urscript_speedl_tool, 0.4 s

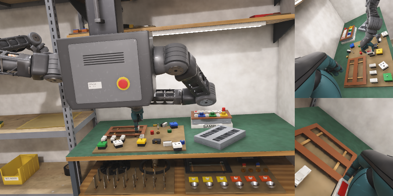R -97 441 1317, 0 100 -1, 3 1 100, 24, tips 17 20 124, 14 74 125, 6 44 65, -10 41 58. L -489 118 1311, -1 100 1, -92 0 -40, 96, tips 15 12 123, 21 -106 124, 4 -106 125, -13 -107 122. Base. Camera 538, -2 21 98, 100 8 0

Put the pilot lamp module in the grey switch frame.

speedl(in_tool([-0.224, -0.039, -0.007, -0.01, 0.00, -0.42]), a=5) # right
rq_move(228) # right
set_thumb([-0.007, -0.018, 0.005]) # right
set_index([-0.004, 0.019, 0.005]) # right
set_middle([0.000, 0.003, -0.007]) # right
set_ring([0.000, 0.003, -0.003]) # right
speedl(in_tool([0.000, 0.000, 0.000, 0.00, 0.00, 0.00]), a=5) # left
rq_move(0) # left
set_thumb([0.000, 0.000, 0.000]) # left
set_index([0.000, 0.000, 0.000]) # left
set_middle([0.000, 0.000, 0.000]) # left
set_ring([0.000, 0.000, 0.000]) # left
set_base([0.000, 0.000, 0.000])
